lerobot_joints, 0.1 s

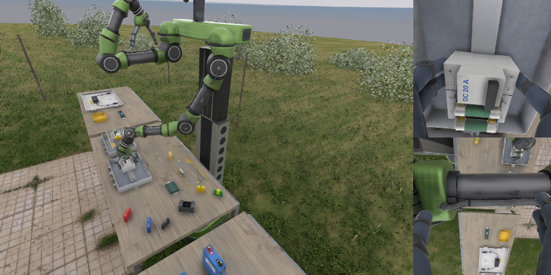R joints 5 79 132 3 108 -3, 240 -241 1633, 0 0 -100, 100 0 0, 126, tips 0 -75 146, 12 74 147, -12 74 147. L joints -43 20 63 -27 -52 -135, 513 -126 932, -2 1 -100, 99 -14 -2, 77, tips 0 46 144, 12 -48 146, -12 -48 147. Torso joints 836. Base. Camera 814 943 1800, -58 -62 -54, -75 66 4
{"right_j1.pos": 4.9, "right_j2.pos": 79.3, "right_j3.pos": 132.3, "right_j4.pos": 3.3, "right_j5.pos": 108.4, "right_j6.pos": -2.7, "right_grip.pos": 100, "right_thumb_x.pos": 0.0, "right_thumb_y.pos": -74.8, "right_thumb_z.pos": 145.6, "right_index_x.pos": 11.5, "right_index_y.pos": 73.6, "right_index_z.pos": 146.7, "right_middle_x.pos": -11.5, "right_middle_y.pos": 73.6, "right_middle_z.pos": 146.7, "left_j1.pos": -42.8, "left_j2.pos": 19.8, "left_j3.pos": 63.1, "left_j4.pos": -26.9, "left_j5.pos": -52.5, "left_j6.pos": -134.7, "left_grip.pos": 61, "left_thumb_x.pos": 0.0, "left_thumb_y.pos": 45.9, "left_thumb_z.pos": 144.1, "left_index_x.pos": 11.5, "left_index_y.pos": -48.3, "left_index_z.pos": 146.3, "left_middle_x.pos": -11.5, "left_middle_y.pos": -48.4, "left_middle_z.pos": 146.6, "t1.pos": 835.6, "forward.pos": 0.0, "left.pos": 0.0, "turn_left.pos": 0.0}

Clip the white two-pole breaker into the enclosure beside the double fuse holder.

{"right_j1.pos": 4.9, "right_j2.pos": 79.3, "right_j3.pos": 132.4, "right_j4.pos": 3.4, "right_j5.pos": 108.4, "right_j6.pos": -2.7, "right_grip.pos": 100, "right_thumb_x.pos": 0.0, "right_thumb_y.pos": -74.8, "right_thumb_z.pos": 145.6, "right_index_x.pos": 11.5, "right_index_y.pos": 73.6, "right_index_z.pos": 146.8, "right_middle_x.pos": -11.5, "right_middle_y.pos": 73.6, "right_middle_z.pos": 146.8, "left_j1.pos": -42.8, "left_j2.pos": 19.3, "left_j3.pos": 64.0, "left_j4.pos": -26.6, "left_j5.pos": -53.0, "left_j6.pos": -135.0, "left_grip.pos": 51, "left_thumb_x.pos": 0.0, "left_thumb_y.pos": 42.5, "left_thumb_z.pos": 144.1, "left_index_x.pos": 11.5, "left_index_y.pos": -45.3, "left_index_z.pos": 146.3, "left_middle_x.pos": -11.5, "left_middle_y.pos": -45.4, "left_middle_z.pos": 146.6, "t1.pos": 835.8, "forward.pos": 0.0, "left.pos": 0.0, "turn_left.pos": 0.0}
